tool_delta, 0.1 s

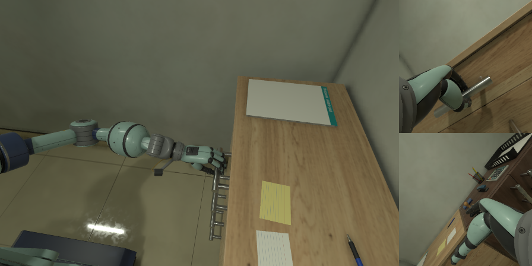R -176 433 -65, 68 11 72, 72 10 -69, 96, tips 15 -12 123, 21 106 124, 4 106 125, -13 107 122. L 52 657 396, 62 78 -10, -77 63 12, 12, tips 15 -34 123, 20 -61 125, 4 -62 125, -13 -63 122. Camera 1352, -1 76 65, 100 1 0

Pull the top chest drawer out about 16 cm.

R500500500500500500500 L500510491499500500488t503472488i499518493m501510496r501505498
